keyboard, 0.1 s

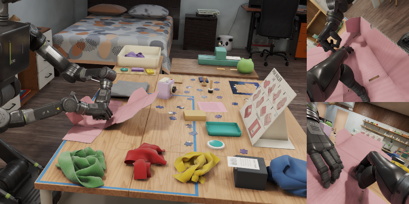R -196 748 1654, 42 83 37, 87 -49 11, 0, tips 21 44 80, 18 45 124, 6 44 75, -10 40 66, -22 39 60. L -251 786 1787, 1 100 -2, 17 2 99, 96, tips 15 37 106, 21 -130 107, 4 -131 108, -12 -130 104, -31 -125 83. Base. Camera 1523, 2 37 93, 100 -4 0

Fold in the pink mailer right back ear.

R> a8 r12 s10 k1
